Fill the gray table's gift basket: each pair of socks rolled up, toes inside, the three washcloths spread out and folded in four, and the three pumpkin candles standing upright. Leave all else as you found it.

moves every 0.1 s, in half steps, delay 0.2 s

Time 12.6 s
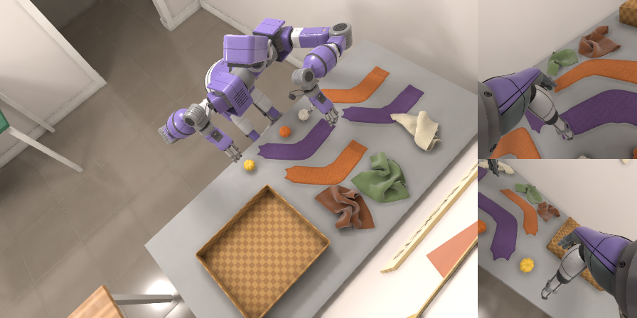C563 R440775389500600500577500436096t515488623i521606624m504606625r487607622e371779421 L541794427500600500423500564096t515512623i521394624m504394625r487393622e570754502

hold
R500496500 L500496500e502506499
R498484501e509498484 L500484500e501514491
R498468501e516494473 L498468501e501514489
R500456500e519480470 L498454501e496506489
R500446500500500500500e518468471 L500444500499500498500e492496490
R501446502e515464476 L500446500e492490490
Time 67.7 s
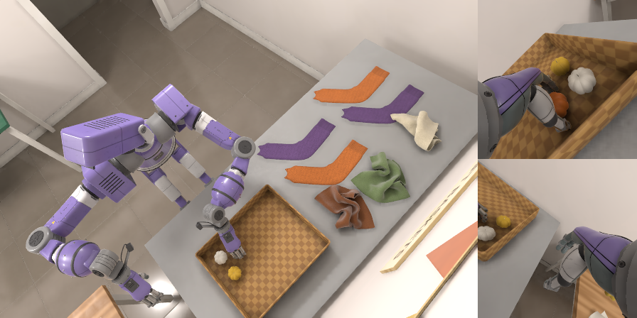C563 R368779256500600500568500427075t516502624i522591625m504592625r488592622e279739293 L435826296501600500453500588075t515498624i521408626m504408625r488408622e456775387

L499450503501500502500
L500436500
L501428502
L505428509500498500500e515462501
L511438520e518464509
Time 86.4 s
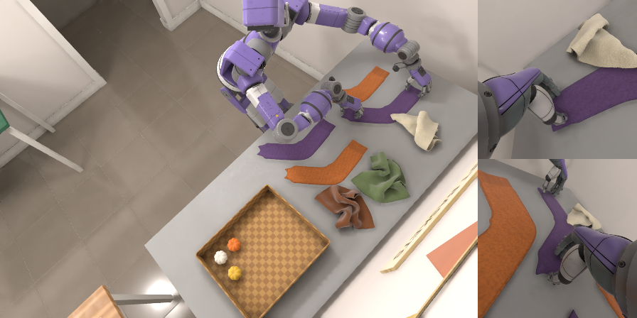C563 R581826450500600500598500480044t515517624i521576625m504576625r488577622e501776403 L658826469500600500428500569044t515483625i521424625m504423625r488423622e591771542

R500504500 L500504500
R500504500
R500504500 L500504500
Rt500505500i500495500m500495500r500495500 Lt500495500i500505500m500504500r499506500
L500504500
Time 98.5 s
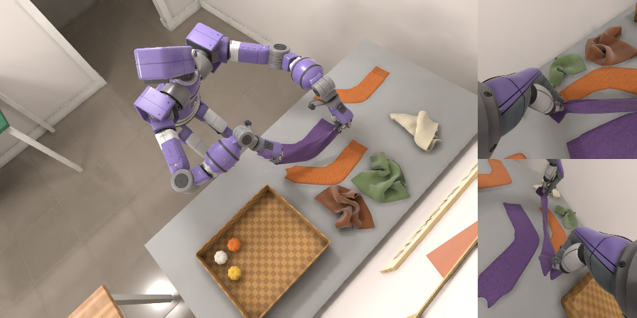C563 R487797386500600500599500484000t514542624i521549625m503550625r488547621e400762351 L559797413500600500425500566000t515461625i522448626m503450625r487453622e501759491

R493524517 L495524516
R492526520 L493526517
R492526520 L492526520
R492524522 L492524520
R492524522 L492524522
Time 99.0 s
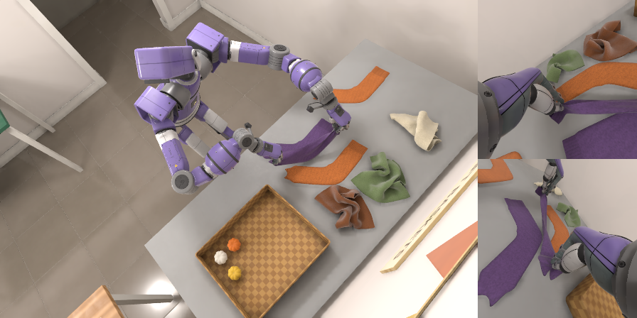C563 R486803388500600500599500484000t514542624i521549625m503550625r488547621e399765351 L558803415500600500425500566000t515461625i522448626m503450625r487453622e501763495

R492524522 L491524522e499508530
R492524522 L492524522
R491524522 L492524522
R491524522 L492524522
R492522522 L491522524
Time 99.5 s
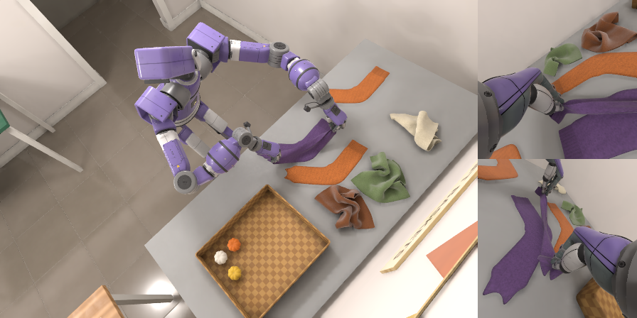C563 R484809393500600500599500484000t514542624i521549625m503550625r488547621e399769352 L556809420500600500425500566000t515461625i522448626m503450625r487453622e501766502

R492522522 L491522522
R491522522 L491524522
R491524522e504510505 L492524522
R493524523 L492522522
R493522523 L493522523
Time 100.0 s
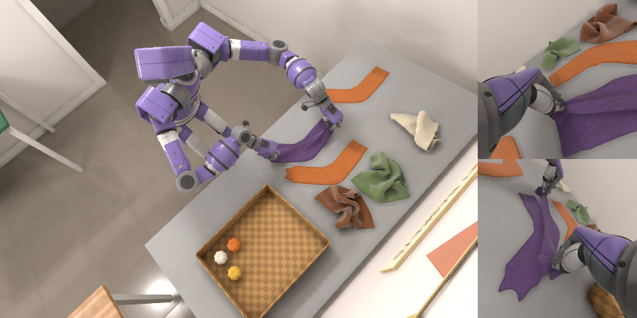C563 R482815399500600500599500484000t514542624i521549625m503550625r488547621e399774354 L554815426500600500425500566000t515461625i522448626m503450625r487453622e499769508

R491522522 L491522522
R491522522 L491524524
R491522522 L491522522
R492520522 L494520521
R493518517 L493518517
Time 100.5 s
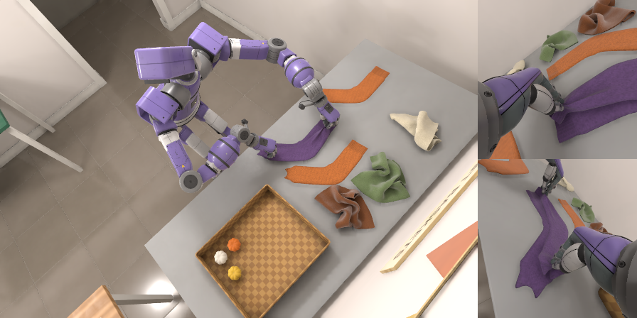C563 R480821405500600500599500484000t514542624i521549625m503550625r488547621e400777356 L551821432500600500425500566000t515461625i522448626m503450625r487453622e498772514

R496512512 L496512512
R496508508 L496508508
L499504503
hold
hold
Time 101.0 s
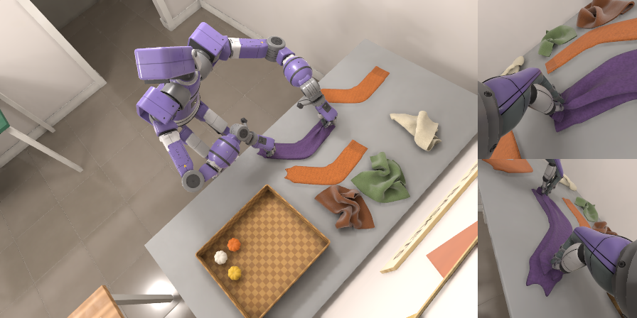C563 R478825409500600500599500484000t514542624i521549625m503550625r488547621e401780358 L550825436500600500425500566000t515461625i522448626m503450625r487453622e497773518

hold
R500502500 L500502500
R500504500t505527487 L500504500t504469486i497519492
Rt503516493i499493497m501499498r499508501 Lt502481492i499509496m501498499r499492501
Rt502492500i500513501m500513500r499518502 L500502500t500505498i499490500m501484501r499480501
Rt501475500i501526500m500524500r499527501 Lt500522500i499479500m500478501r500474500
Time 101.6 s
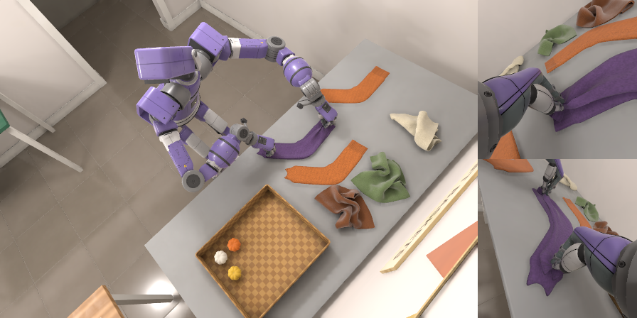C563 R478826409500600500599500484000t514542624i521549625m503550626r488547621e401780358 L550826436500600500425500566000t515460625i523449626m503450625r487453622e497774518

Rt502471501i500523501m500521500r500519500 Lt501526500i499476499m501482500r501482499
Rt500480501i500517500m500515500r501509498 Li499481498m501486500r501490499
Rt500493500i500507499r501506499 Lt500507499i499491499r501493500
Lt500501500i500497500
Lr500497500
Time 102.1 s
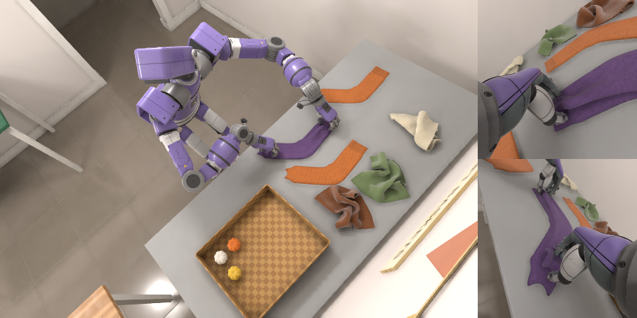C563 R478826409500600500599500484045t515516625i521576626m504576625r487574622e401781358 L550826436500600500425500566045t515484624i521423625m504425625r487426622e496774518

hold
Li500501500
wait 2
R500494500 L500494500
R500486500 L500486500
R498476501 L503472503
R494470502 L506462504
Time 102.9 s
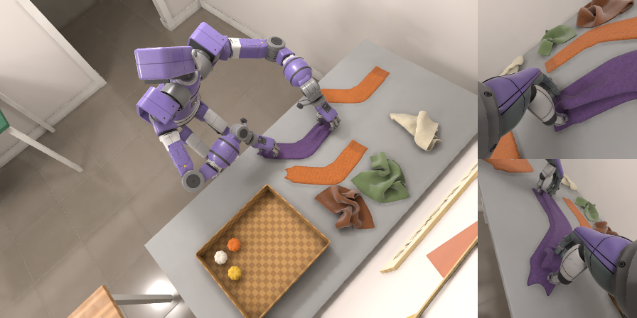C563 R478825409500600500599500484047t515516624i521578625m504578625r487578622e401780358 L550825436500600500425500566047t515484624i521422625m504422625r487422622e497774518

R490466501 L510454509e507474508
R485464501 L515450514
R479468501 L520446516
R475474502e494482487 L523448518
R475476502 L523448520
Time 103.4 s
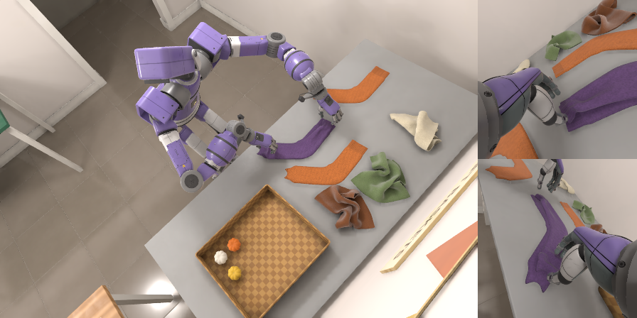C563 R476817409500600500599500484047t515516624i521578625m504578625r487578622e401777357 L552814438500600500425500566047t515484624i521422625m504422625r487422622e498769520

R475476502 L523448520
R477478501 L521452518
R479482501 L518462515
R485486501 L514472510
R492492501 L508482506
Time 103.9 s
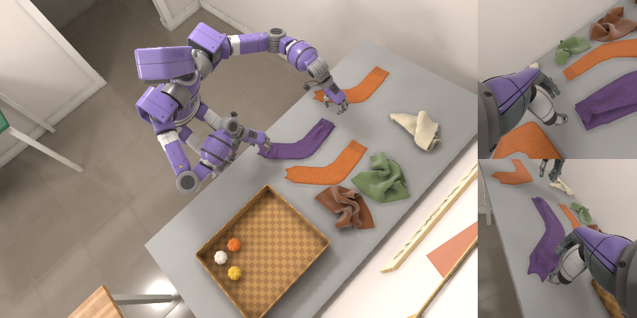C563 R469811410500600500599500484047t515516624i521578625m504578625r487578622e399774354 L558801443500600500425500566047t515484624i521422625m504422625r487422622e499763521

R496496501 L505492503
R498498501
L500500500
hold
R500502500t500503500i500498500m500497500r500497500
R502506499t500504500i500499500m500499500
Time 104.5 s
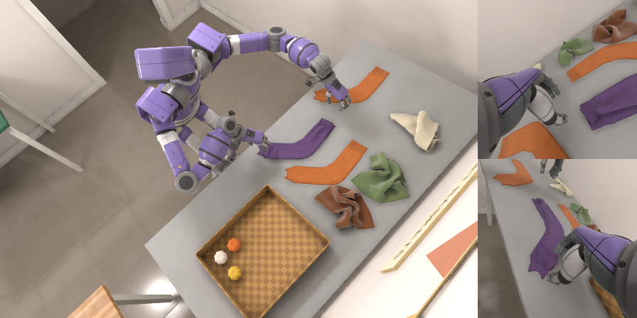C563 R468809410500600500599500484047t515516624i521578625m504578625r487578622e398773353 L560798444500600500425500566047t515484624i521422625m504422625r487422622e500761521

R503512501t501513498i500494499m500496499
R506522504t500501500i500500501m500499500
R508532506t500507499i500495500m500496500
R509538503t499495501i500500501m500500501
R508540504
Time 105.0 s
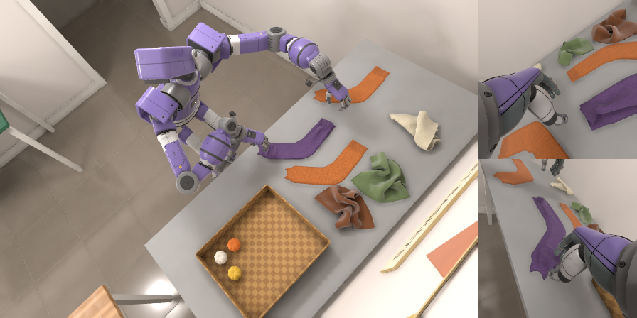C563 R469812410500600500599500484036t516523624i521575625m504575625r487575622e398774354 L560798444500600500425500566047t515484624i521422625m504422625r487422622e500761521

R506540504i500501500m500501500
R505536503501500502500
R503530501
R500526500500500500500
R500518500
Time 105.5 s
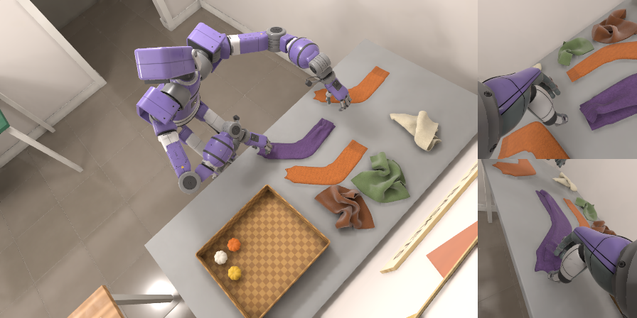C563 R470822411499600500599501484039t515520624i521574625m504574625r487575622e398780356 L560798444500600500425500566047t515484624i521422625m504422625r487422622e500761521

R500512500
Re499496498
hold
hold
hold
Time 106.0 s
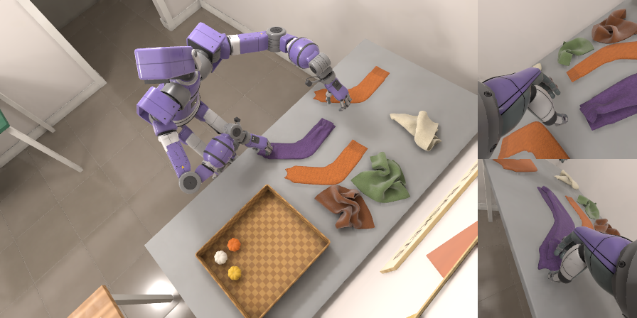C563 R470826411500600500599500485039t515520624i521574625m504574625r487575622e397781357 L560798444500600500425500566047t515484624i521422625m504422625r487422622e500761521

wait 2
R500502500
hold
R500504500
hold
R500504500
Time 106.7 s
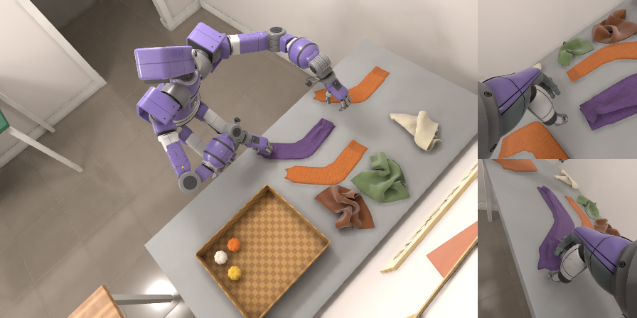C563 R470826411500600500599500484039t515520624i521574625m504574625r487575622e397781357 L560798444500600500425500566047t515484624i521422625m504422625r487422622e500761521

hold
R500504500
Rt500506500i500495500m500495500r500495500
hold
Rt500505500i500495500m500495500r500495500
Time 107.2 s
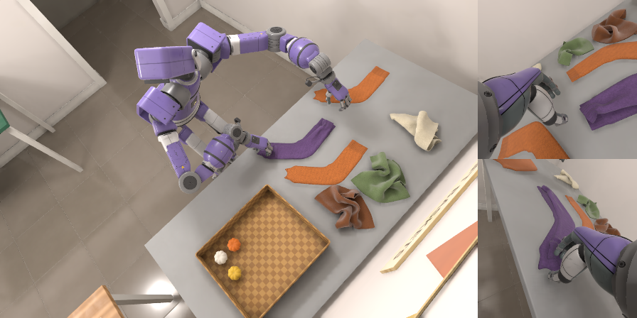C563 R470827411500600500599500484039t515520625i521573625m504574625r487575622e397781357 L560798444500600500425500566047t515484624i521422625m504422625r487422622e500761521

Rt500505500i500495500m500495500r500494500
Rt500504500i500495500m500495500r500495500
Rt500505500i500495500m500495500r500494500
Rt500504500i500494500m500495500r500494500
Rt500504500i500494500m500495500r500494500
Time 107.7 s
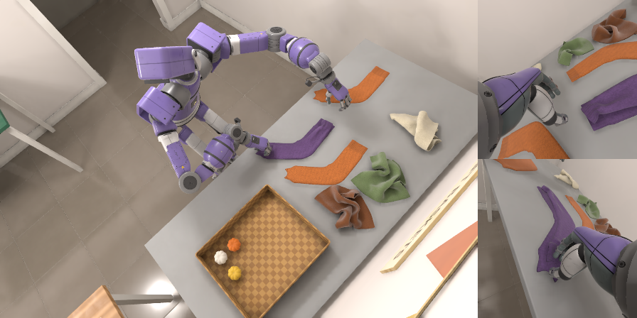C563 R470827411500600500599500485021t515529625i521565626m504565625r487566622e397781357 L560798444500600500425500566047t515484624i521422625m504422625r487422622e500761521

Rt500505500i500494500m500494500r500494500
Rt500505500i500494500m500494500r500494500
Rt500505500i500494500m500494500r500494500
Rt500505500i500493500m500494500r500494500
Rt500505500i500493499m500494500r500494500
